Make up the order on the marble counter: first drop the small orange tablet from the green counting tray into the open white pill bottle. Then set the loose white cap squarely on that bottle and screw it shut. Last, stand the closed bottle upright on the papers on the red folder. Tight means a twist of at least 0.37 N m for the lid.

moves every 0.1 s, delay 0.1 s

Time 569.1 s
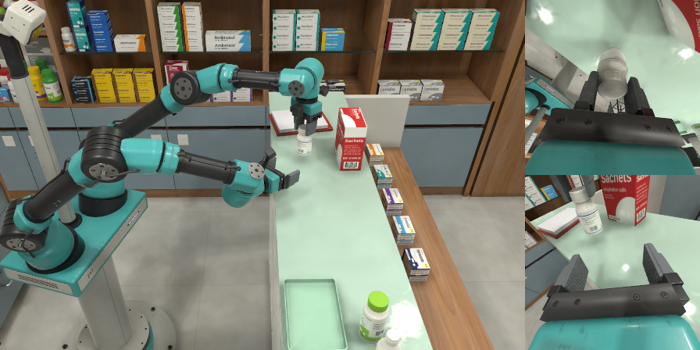C537 R518706535570512571571500430088 L536696578500600500567500426042

R482489482 L500496555501488500500
R485489485500500500503 L500496553500488500500
R489492489 L500496550500489500500
R492495491 L500496547500490500500
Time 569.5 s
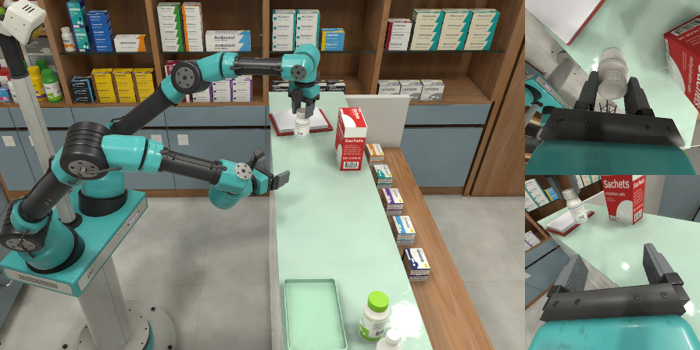C537 R511702528570512571571500430091 L536695602500600500580500439042

R496497495 L500496543500491500500
L499496541500491500500
L500497537501492500500
L500498534501493500500
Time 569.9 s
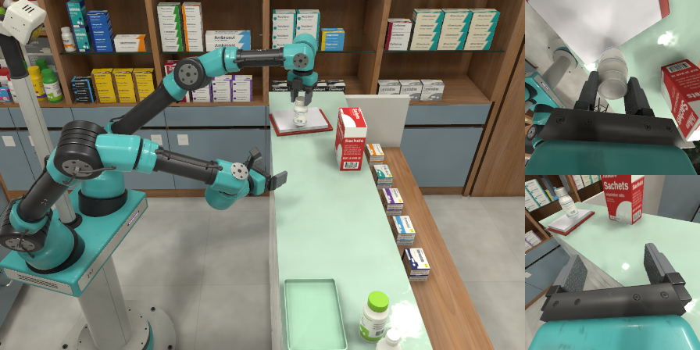C537 R510701526570512571571500430091 L536693619500600500587500450042

L500500530500494500500
L500502527500494500500
L500506521500496500500
L500509517500497500500
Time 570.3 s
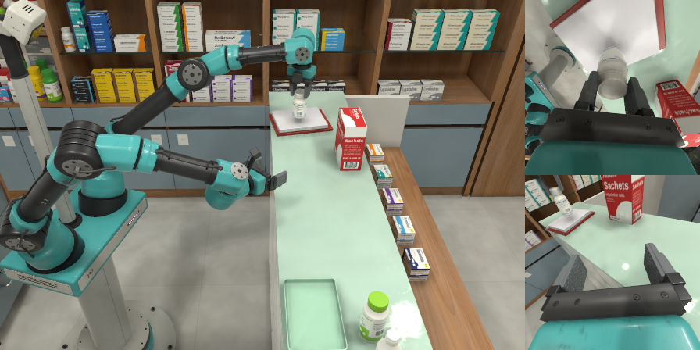C537 R510701526570512571571500430091 L536694631500600500591500458042

L500510513
L500511508
L500509505
L500506503
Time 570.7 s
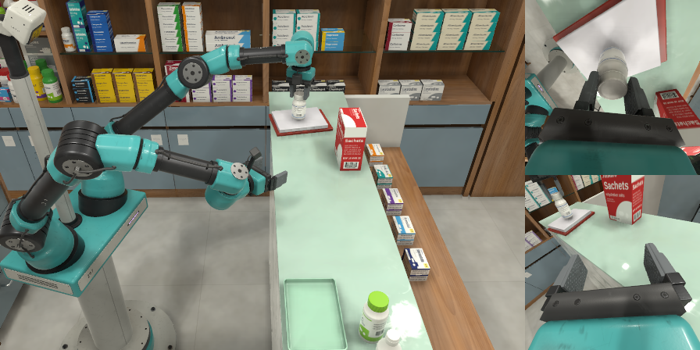C537 R510701526569512571571500430091 L536698635500600500591500459042

L500503501
hold
hold
L501502500500500500524
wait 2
L500502500
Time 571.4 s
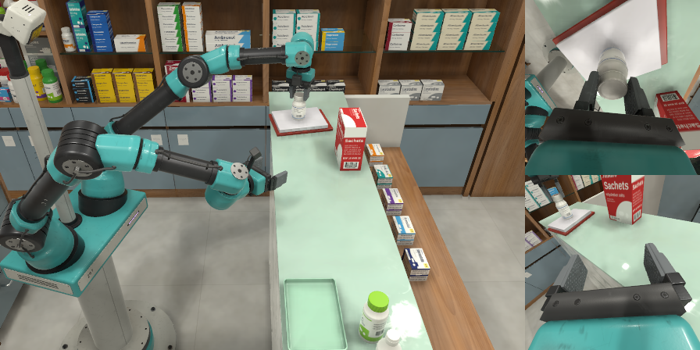C537 R510701526570512571571500430091 L536699635500600500591500459042

hold
hold
L500499500
hold
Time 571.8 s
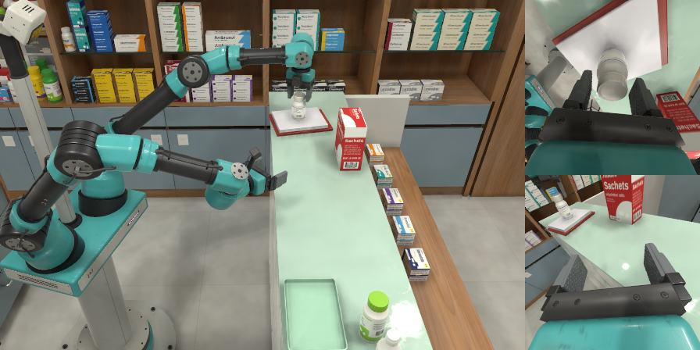C537 R510701526570512571571500430091 L536700636500600500591500459066

L500494500500500500506
L499485500
L493474498500500500508
L484466496
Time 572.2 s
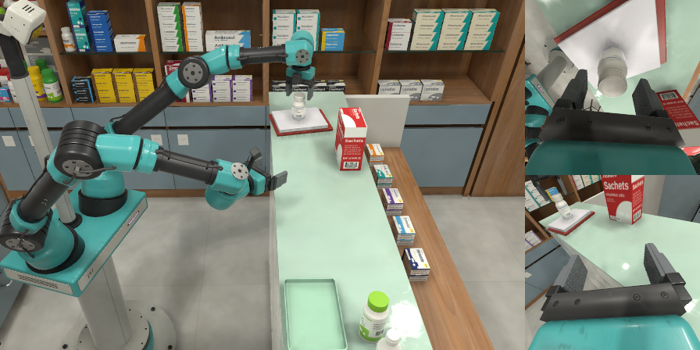C537 R510701526570512571571500430091 L535695635500600500591500459076

R499500500 L475465495500500500504
L469472494
L467480494
L471487495
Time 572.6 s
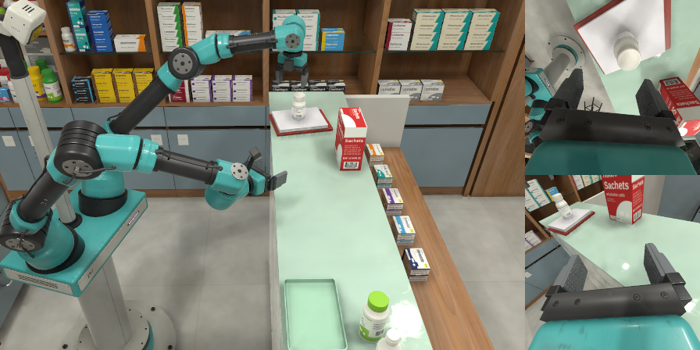C537 R510701526569512571571500430091 L526683633500600500591500459084

L476491496500500500504
L482494497
L488496498
hold
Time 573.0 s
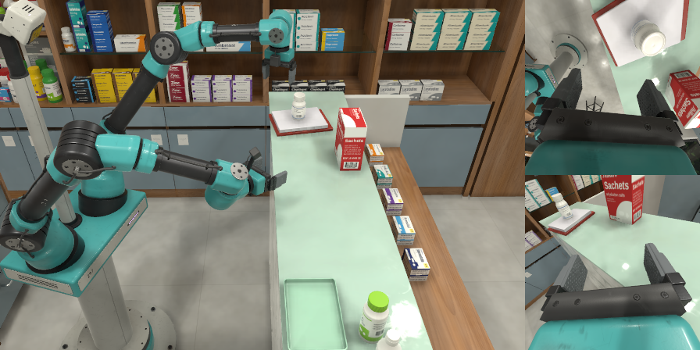C537 R510701526569512571571500430091 L514679632500600500591500459088

hold
hold
hold
hold
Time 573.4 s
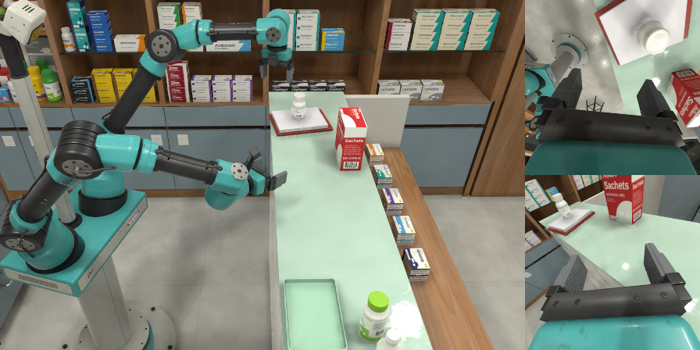C537 R510701526569512571571500430091 L514678632500600500591500459088

hold
hold
hold
hold
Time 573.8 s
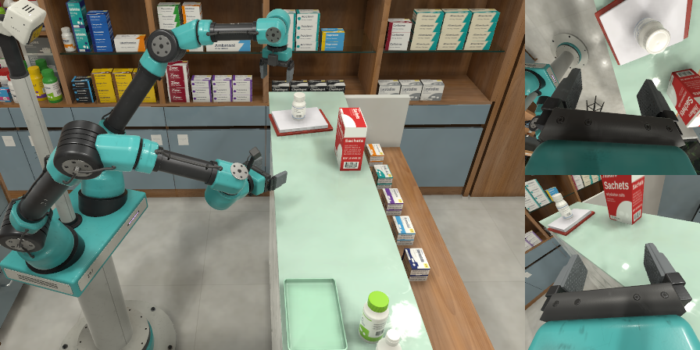C537 R510701526570512571571500430091 L514678632500600500591500459088

hold
hold
hold
hold
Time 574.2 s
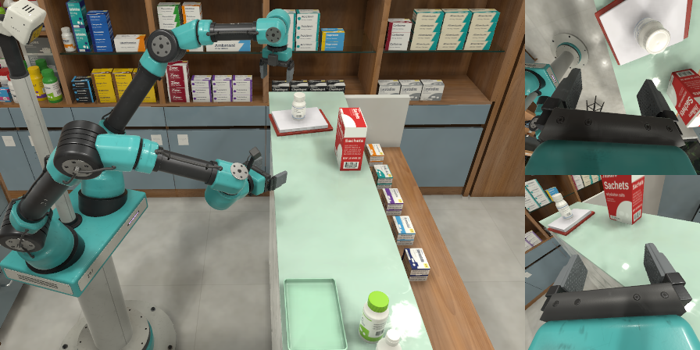C537 R510701526570512571571500430091 L514678632500600500591500459088

done
